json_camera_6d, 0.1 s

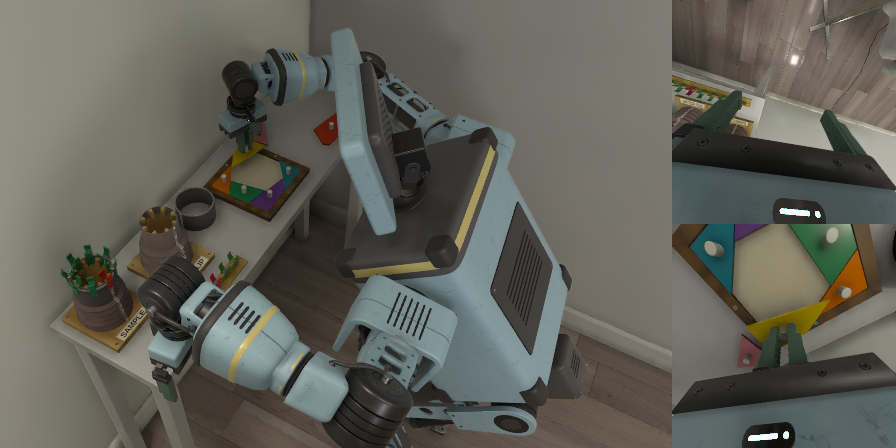R -230 -196 1714, -5 64 77, -75 49 -45, 11. L -234 221 1082, -5 64 77, -37 70 -61, 110. Base. Camera 1267, 5 -64 -77
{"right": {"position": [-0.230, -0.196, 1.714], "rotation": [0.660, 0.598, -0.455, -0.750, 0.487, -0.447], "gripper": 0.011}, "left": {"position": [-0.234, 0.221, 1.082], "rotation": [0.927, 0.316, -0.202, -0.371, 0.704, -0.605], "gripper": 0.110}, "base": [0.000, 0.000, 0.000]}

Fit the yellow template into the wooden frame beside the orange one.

{"right": {"position": [-0.232, -0.186, 1.725], "rotation": [0.637, 0.612, -0.468, -0.769, 0.470, -0.433], "gripper": 0.000}, "left": {"position": [-0.234, 0.221, 1.082], "rotation": [0.927, 0.316, -0.201, -0.371, 0.704, -0.605], "gripper": 0.110}, "base": [0.000, 0.000, 0.000]}
